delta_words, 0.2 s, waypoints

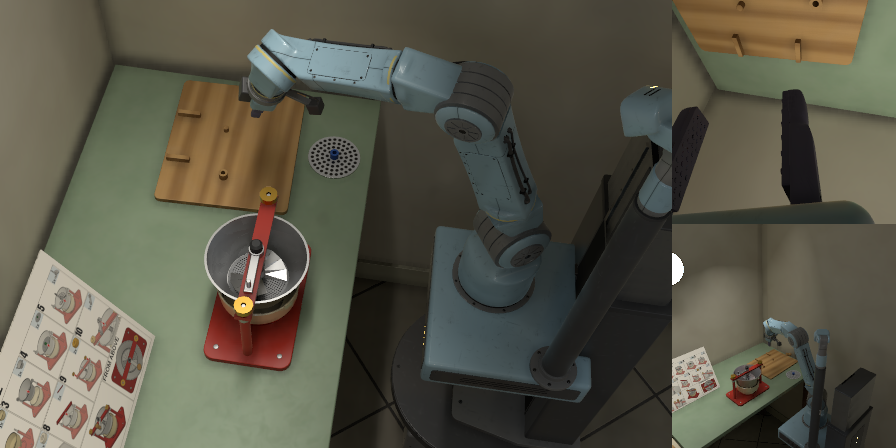R -89 1222 1044, -23 94 27, 2 28 -96, 50. Base. Camera 1473, 4 84 55, 100 -4 0

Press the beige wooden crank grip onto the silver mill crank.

R left 2 down 13 away 94 tipaway 4 ccw 11 tipright 13 open 4 B500500500
